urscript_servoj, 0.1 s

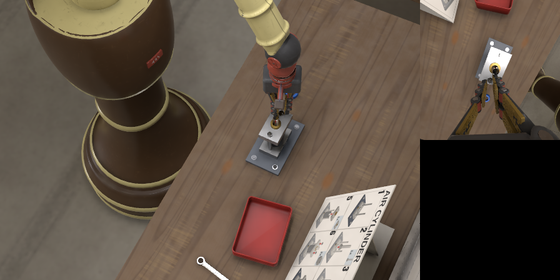R joints -9 28 32 92 0 28 -117, 583 90 141, 1 0 -100, -81 -59 -1, 13. Torso joints 412. Camera 1104 -602 1767, -34 28 -90, 75 66 -8
servoj([-0.1599, 0.4894, 0.5592, 1.6000, 0.0030, 0.4815, -2.0464])
rq_move(229)
set_torso([0.412])

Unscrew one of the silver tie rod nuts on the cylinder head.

servoj([-0.1625, 0.4926, 0.5577, 1.5962, -0.0055, 0.4897, -2.0212])
rq_move(200)
